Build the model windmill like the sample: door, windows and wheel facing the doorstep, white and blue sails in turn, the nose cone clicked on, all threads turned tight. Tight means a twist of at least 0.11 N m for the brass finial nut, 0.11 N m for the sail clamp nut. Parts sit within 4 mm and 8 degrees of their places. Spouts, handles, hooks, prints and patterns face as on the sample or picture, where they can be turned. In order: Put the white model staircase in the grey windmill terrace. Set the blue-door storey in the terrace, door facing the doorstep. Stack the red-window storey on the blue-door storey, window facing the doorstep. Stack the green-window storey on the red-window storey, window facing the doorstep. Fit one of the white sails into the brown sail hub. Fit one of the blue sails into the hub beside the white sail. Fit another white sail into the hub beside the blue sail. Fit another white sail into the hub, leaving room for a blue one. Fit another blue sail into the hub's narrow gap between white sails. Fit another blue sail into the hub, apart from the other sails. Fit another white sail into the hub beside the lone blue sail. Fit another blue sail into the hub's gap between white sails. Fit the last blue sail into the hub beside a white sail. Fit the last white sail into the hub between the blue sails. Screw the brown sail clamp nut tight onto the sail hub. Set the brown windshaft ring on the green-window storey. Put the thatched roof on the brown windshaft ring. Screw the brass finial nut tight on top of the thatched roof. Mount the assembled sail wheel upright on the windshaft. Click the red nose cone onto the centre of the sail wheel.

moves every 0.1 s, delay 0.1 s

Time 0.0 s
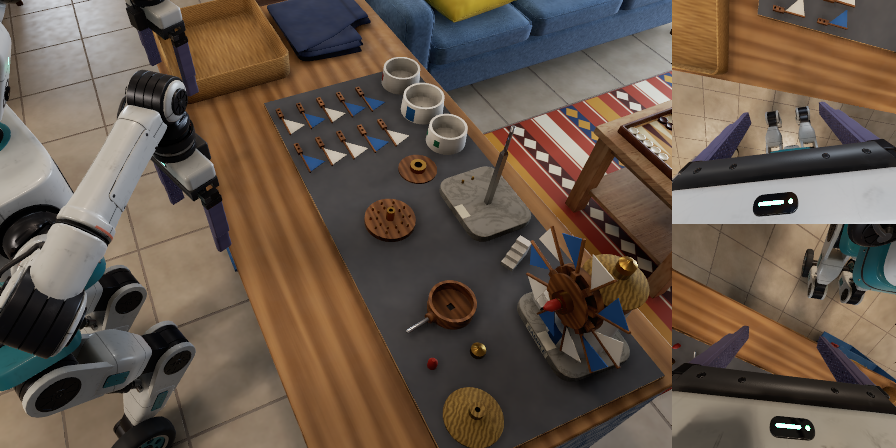C552 R441680389500600500431500572128e416632321 L414674480500600500569500428128e341624489

hold
R500498500 L500498500
R500494500e500494500 L500494500e500494500
R500488500e500487500 L500488500e500487500
R500482500e500482500 L500482500e500482500
R500477500e500479501 L500477500e501480499
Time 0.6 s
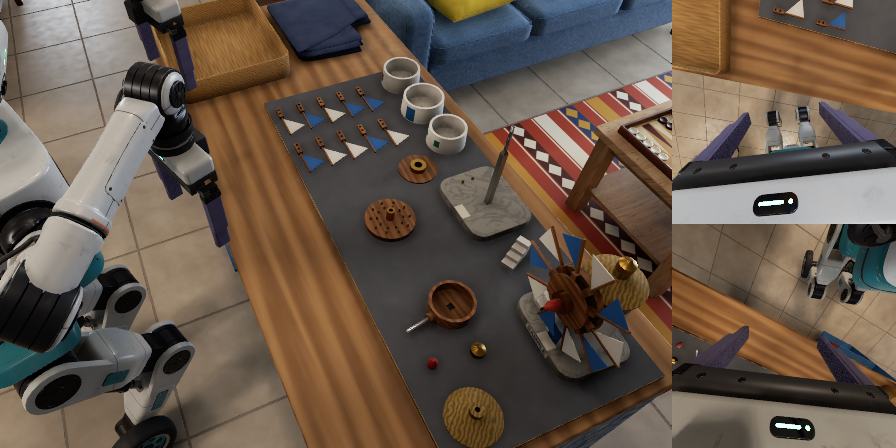C552 R441676389500600500431500572128e416629321 L414670480500600500569500428128e341621489

R500475500e499478501 L500475500e501479498
R500478500e500479500 L500478500e501480499
R500480500e500480500 L500480500e500480500
R500481500e500480500 L500481500e500480500
R500480500e500480500 L500480500e500480500
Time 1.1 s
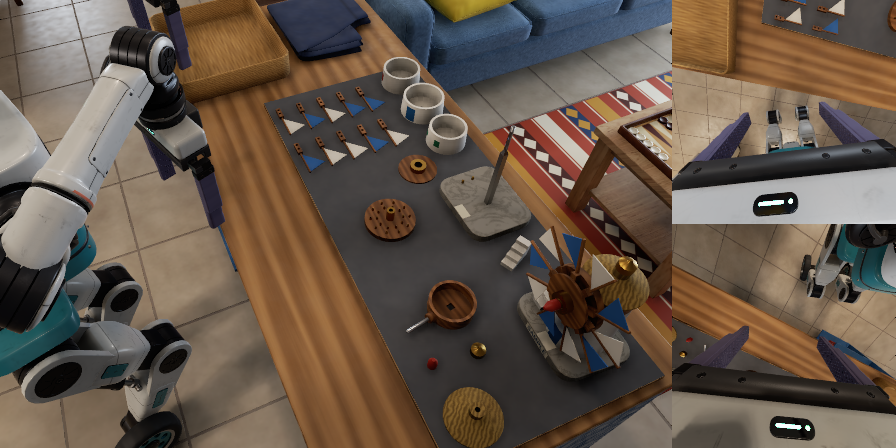C552 R441663389500600500431500572128e416618321 L414657480500600500569500428128e342610489

R500480500e500480500 L500480500e500480500
R500480500e500480500 L500480500e500480500
R500480500e500480500 L500480500e500480500
R500481500e500480500 L500481500e500480501
R500480500e500480500 L500481500e500480501
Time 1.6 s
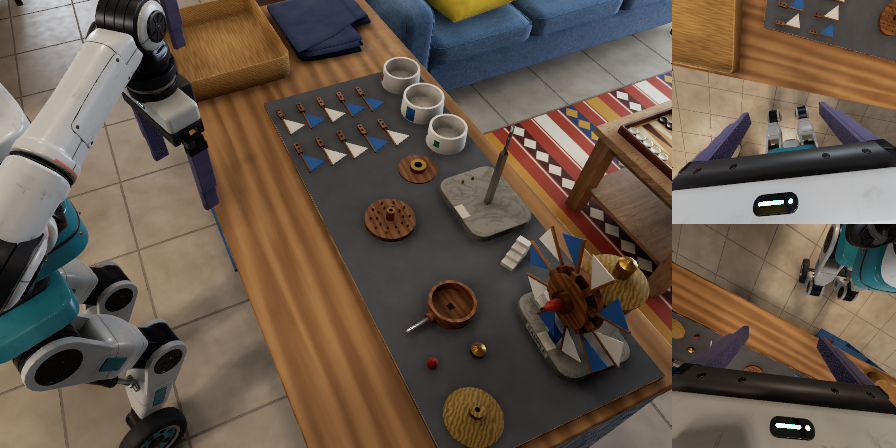C552 R441651389500600500431500572128e416606321 L414645480500600500569500428128e342599489

R500480500e500480500 L500480500e500480500
R500481500e500481500 L500480500e500480500
R500481500e500481500 L500481500e500480500
R500483500e501482499 L500483500e499480501
R500488500e502484498 L500488500e499481503
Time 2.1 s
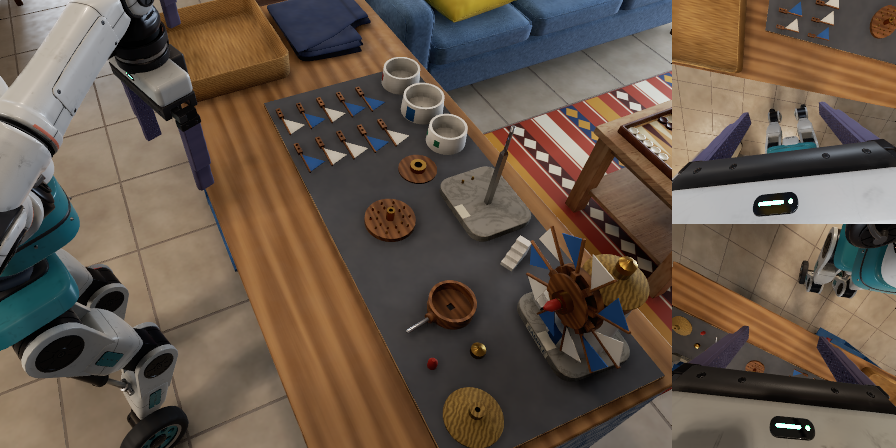C552 R441640389500600500431500572128e416595321 L414635480500600500569500428128e342588489

R500495500 L500495500
hold
hold
hold
hold
R500499500
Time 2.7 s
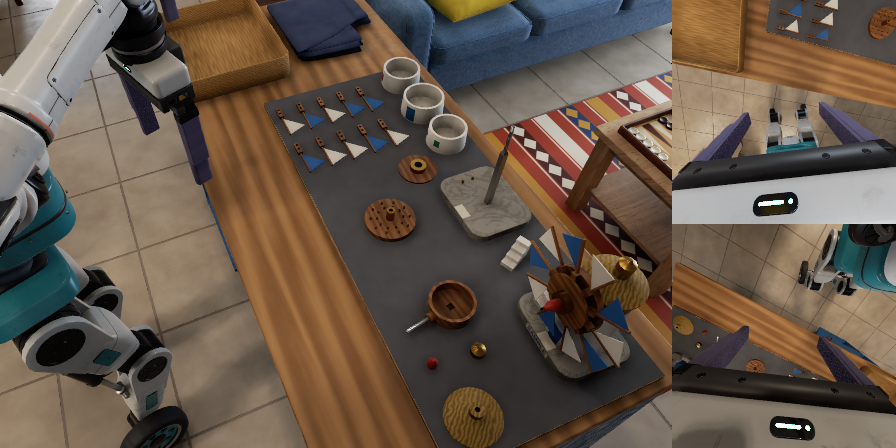C552 R441638389500600500431500572128e416591321 L414633480500600500569500428128e341583489

B500500497
B500500489
B500500479
R500500499 L501499499 B500500470
B500500461
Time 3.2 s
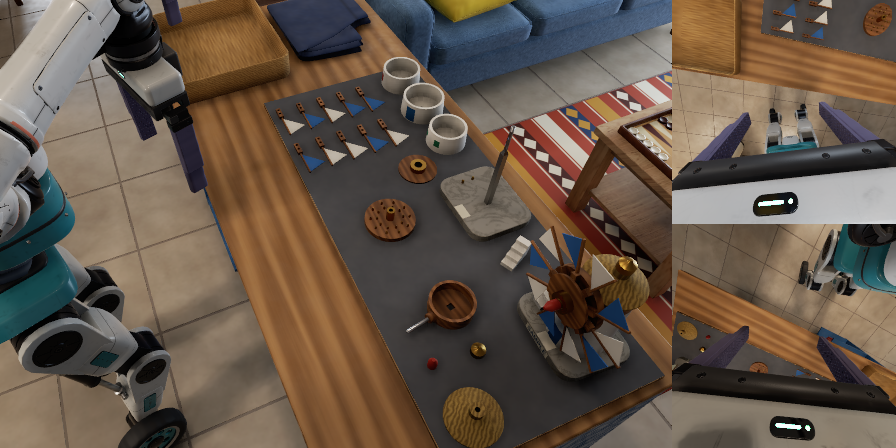C552 R440638384500600500434500575128e413591318 L417632476500600500566500425128e344583489

B500500452
L500500499 B500500444
R500500499 B500500438
B500500433
B500500429
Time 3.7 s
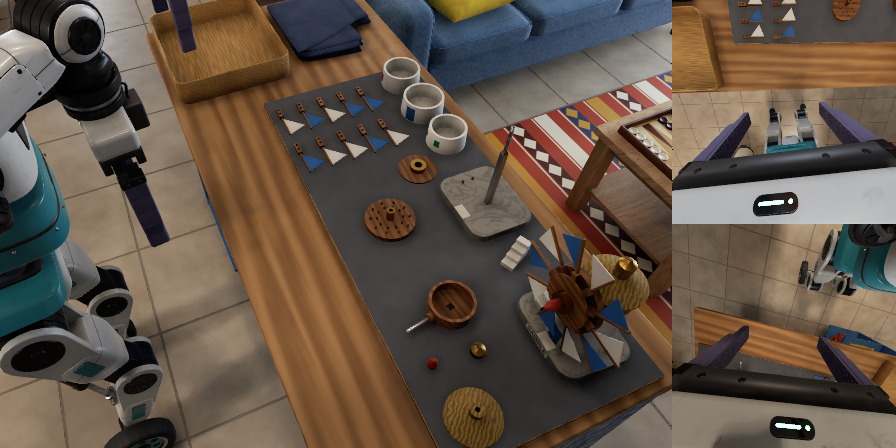C552 R433638362500600500451500587128e395591304 L430632456500600500549500413128e360583485

B500500425
B500500423
B500500422
R499499500 B500500422
B500500424
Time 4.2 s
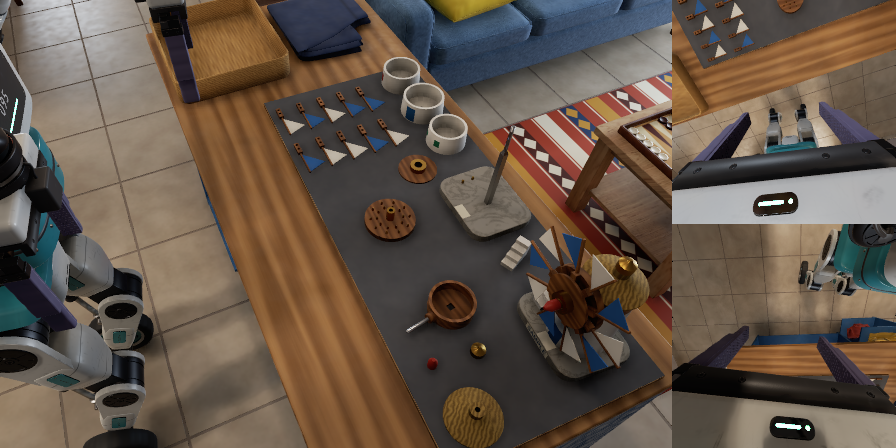C552 R416638334500600500479500598128e362591290 L440632425500600500521500402128e382583473

B500500428
R500500500 B500500432
B500500436
B500500442
B500500450
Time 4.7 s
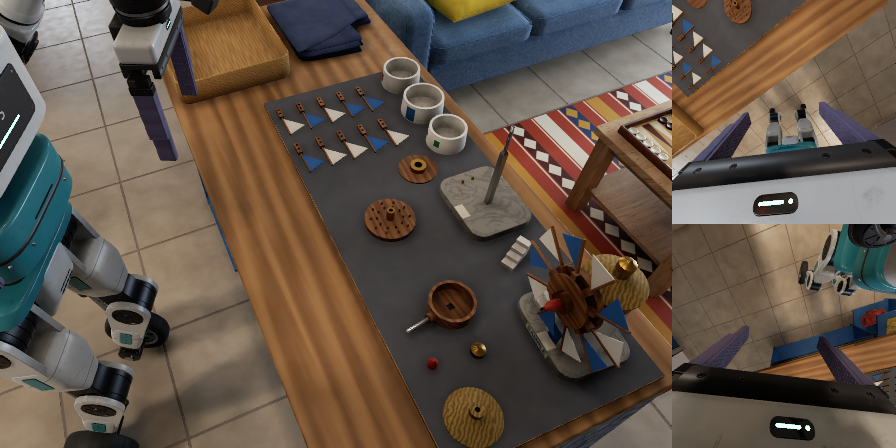C552 R393638314500600500506500600128e329591286 L442632396500600500494500400128e398583457

B500500458
R501500501 B500500467
B500500476
L501500501 B500500486
R501500501 B501500495
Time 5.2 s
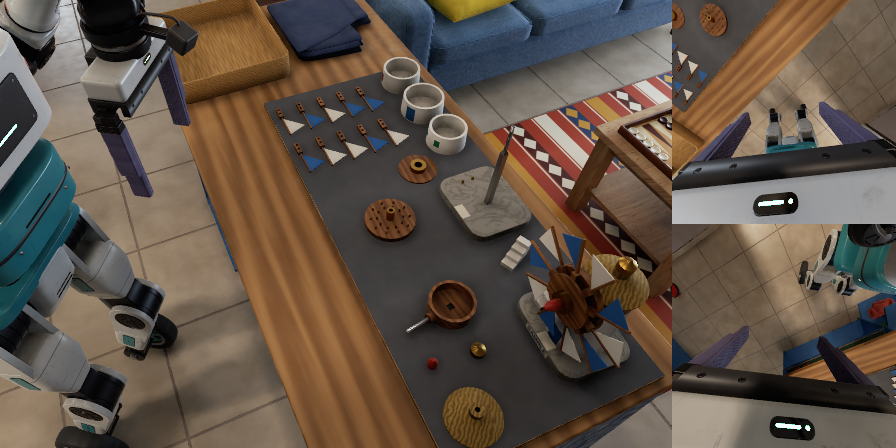C552 R381638307500600500519500598128e311591288 L439632381500600500481500402128e405583446

L500500501 B508500500
B519500501
R502500499 B532500500
B543500500
B552500500
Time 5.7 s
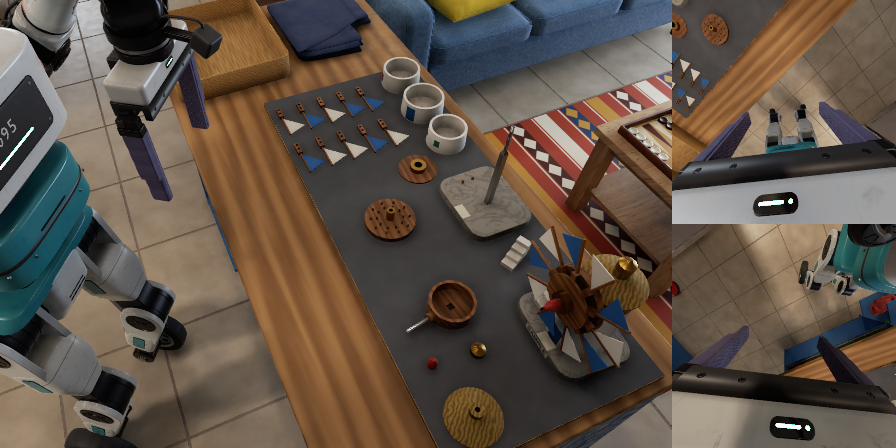C552 R390638305500600500520500598128e318591287 L449632379500600500480500402128e413583444

B558500500
B561500500
B561500500
B559500500
B554500500
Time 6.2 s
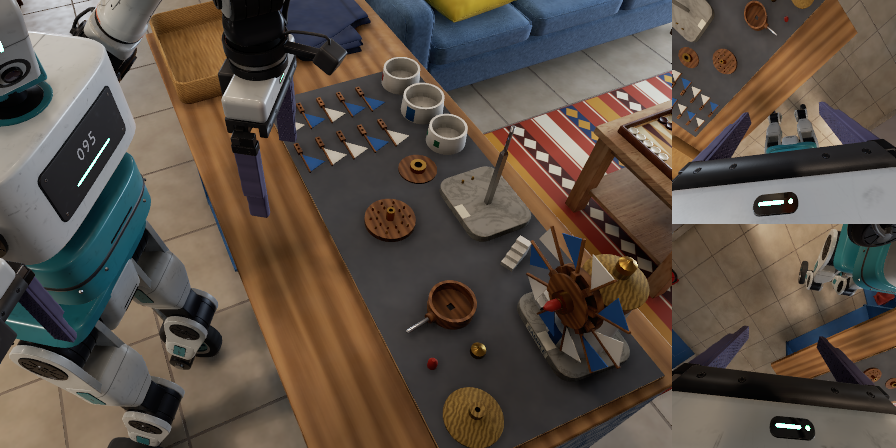C552 R423638298500600500520500598128e350591280 L482632373500600500481500402128e445583438

B546500500
B536500500
B524500500
B512500500
B503500504
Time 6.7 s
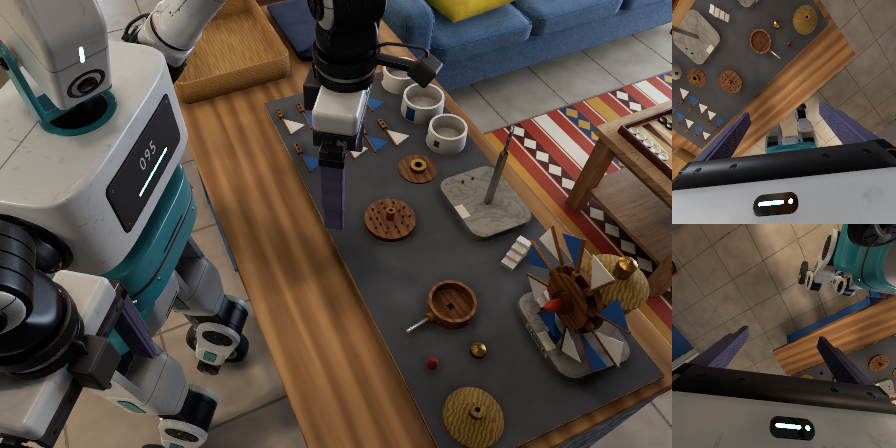C552 R444638294500600500520500598128e373591276 L503633368500600500481500402128e468583433

B499500514
B499500527
R502500501 B500500540
L502501502 B500500551
B501500560
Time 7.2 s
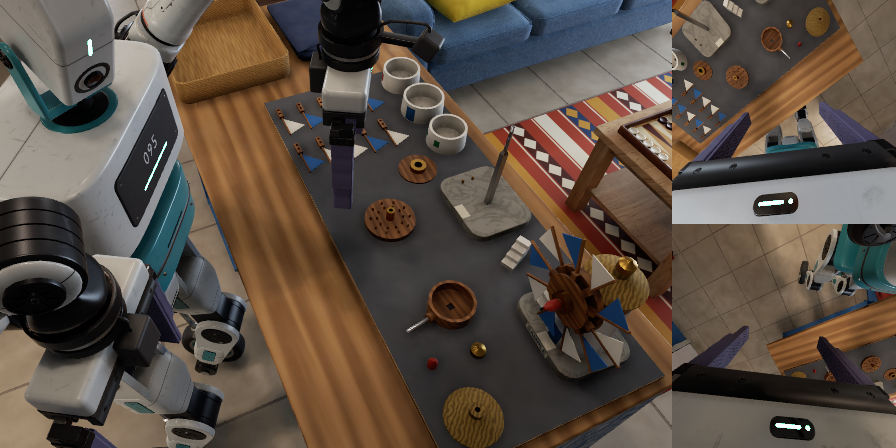C552 R453638300500600500510500600128e383591274 L504632379500600500490500400128e465583439

B501500566
B500500570
B500500572
R500500501 B500500572
B500500568
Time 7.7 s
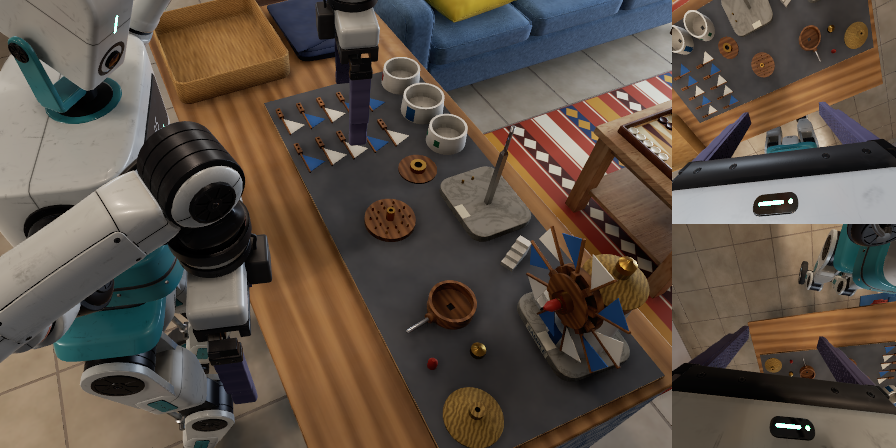C552 R476638318500600500483500599128e414591275 L504632409500600500517500401128e451583456

R500500500 B500500562
B500500553
B500500543
B500500531
R500500499 B500500519
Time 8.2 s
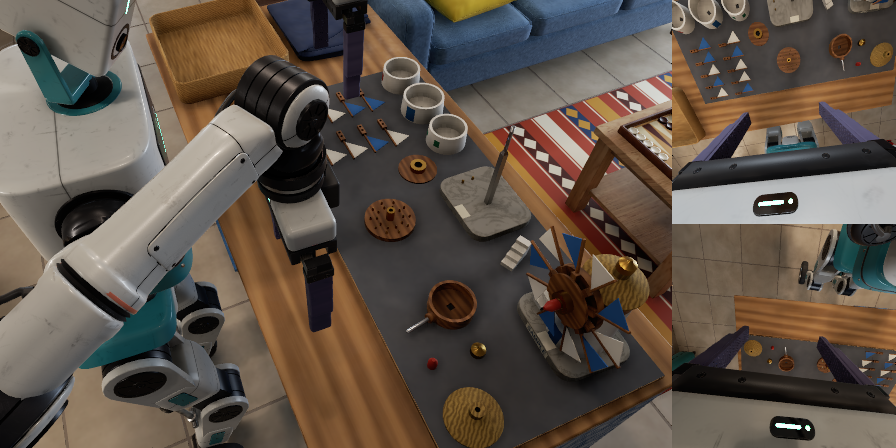C552 R490638337500600500463500593128e440591283 L498632431500600500537500407128e436583467

L500500499 B502500507
R499500498 L500499498 B512500500
R500501499 L501500499 B528500499
B541500500
B544500500
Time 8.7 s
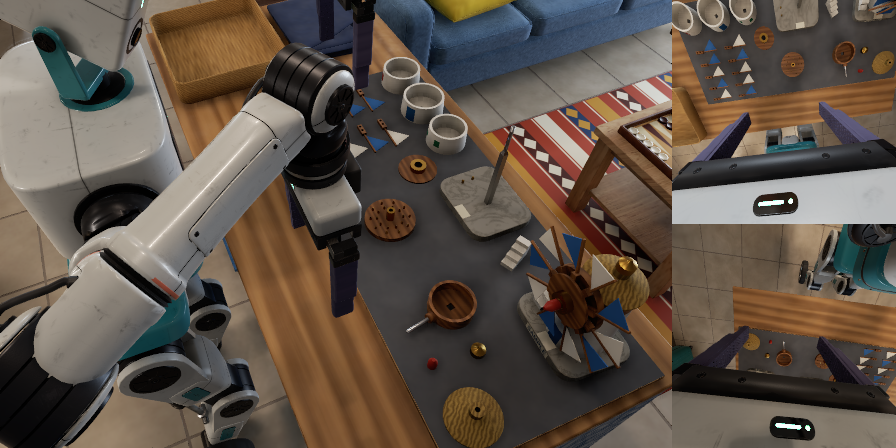C552 R497638342501600500461500592128e448591286 L504632436501600500539500408128e439583470

B539500500
B525500500
B509500500
hold
hold
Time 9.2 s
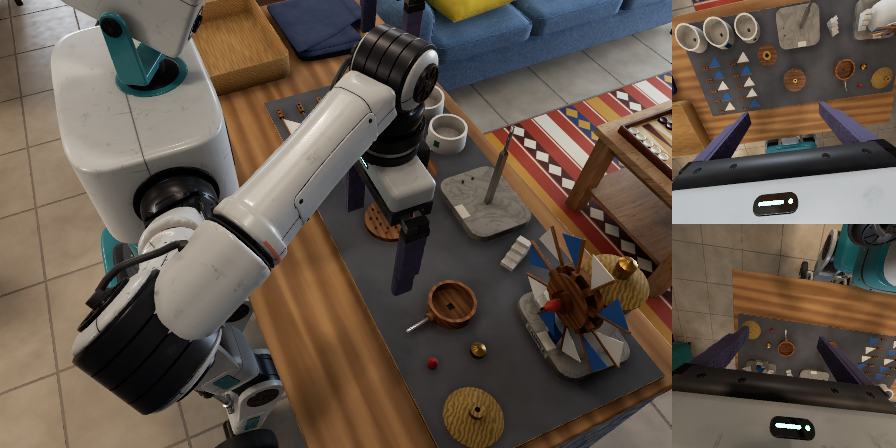C552 R512638348500600500461500592128e465591293 L519633442500600500539500408128e455583477

hold
hold
hold
hold
hold
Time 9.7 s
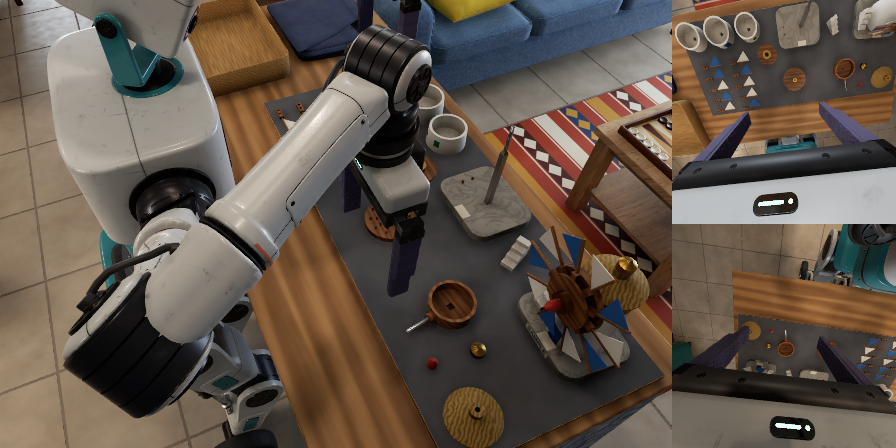C552 R511638347500600500461500592128e464591293 L518632442500600500539500408128e454583477

hold
hold
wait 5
R500500499500501500500
R501500498501502500500
R501501497503504500500
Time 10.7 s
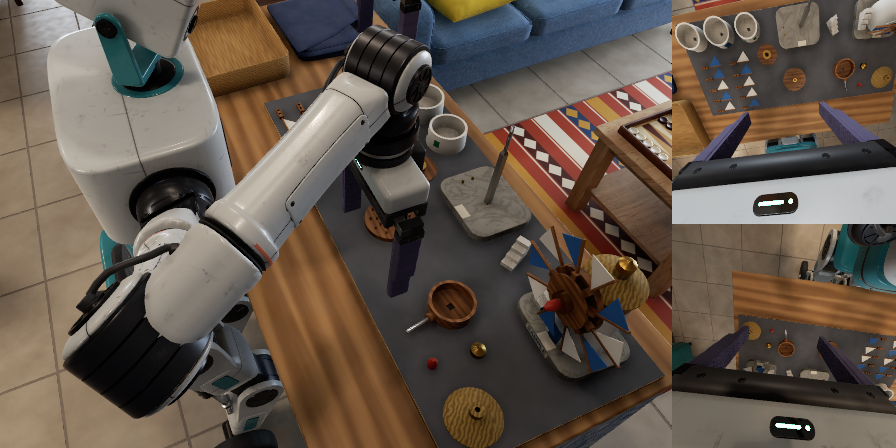C552 R511638347500600500462500593128e464591293 L518632442500600500539500408128e454583477

R501502495504506500500
R502502493505508500500
R503503493506510501500
R503505493508512502500
R504506493509513502500
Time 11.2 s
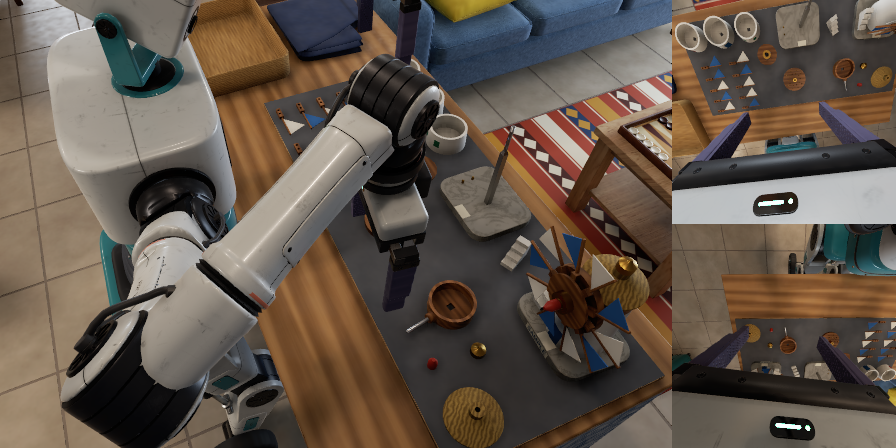C552 R512640344500599510476490597128e463597288 L518632442500600500539500408128e454583477

R504507494509513502500
R504509496509513504500e503528486
R505510498510513505500e508532487
R506512501510513506500e509533489
R506512505510512507500e512532492
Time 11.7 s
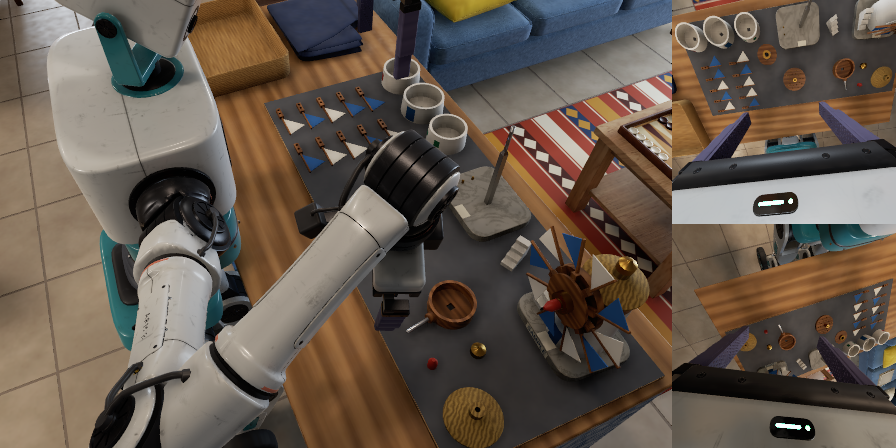C552 R515644342498595530503470595128e463612280 L518632442500600500539500408128e454583477

R506512509509511508500e516532495
R507512513508510509500e520531498
R507512518507509510500e525529502
R507510522506508510500e528527505
R506508525504507509500e530523508
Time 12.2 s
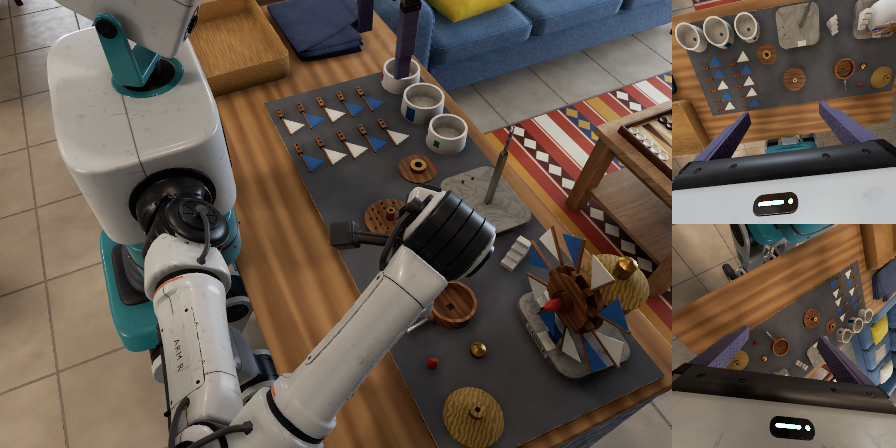C552 R519651349490588547528457586128e473630278 L518632442500600500539500408128e454583477

R505506528502506509500e532518513
R505505529499505509500e534512516 Le501500500
R506503530497505509500e534506520
R507501530495507508500e533498521 Le500499501
R507501528493508507500e529493522 Le500501500
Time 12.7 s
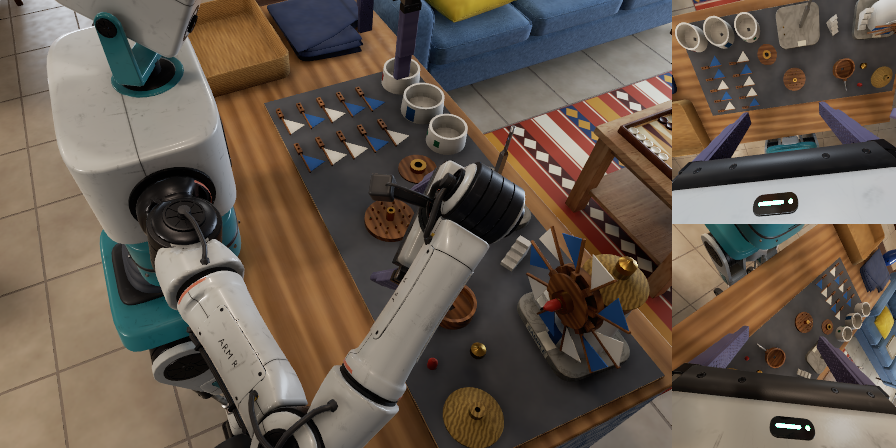C552 R522654365480586548545464582128e492639286 L518632442500600500539500408128e454583477

R508499525491509506500e527489523
R509499522489510505500e524482524
R510499519487512503500e520479523
R511498516487513502500e517477523
R511497513487514500500e512475520
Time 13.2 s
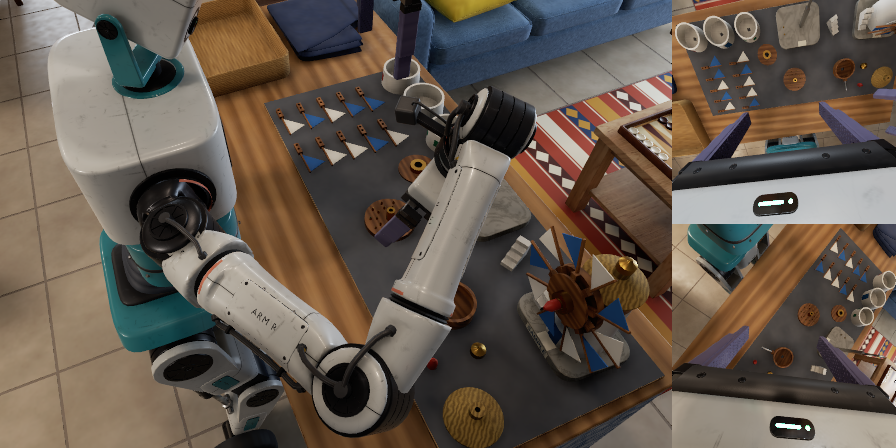C552 R527653378479592533563487576128e507631299 L518632442500600500539500408128e454583477

R511496509487514498500e508474519
R511495506488514497500e505475517
R512494504489514496500e503475516
R511494502489513495500e501476515
R510493500490512495500e499478513
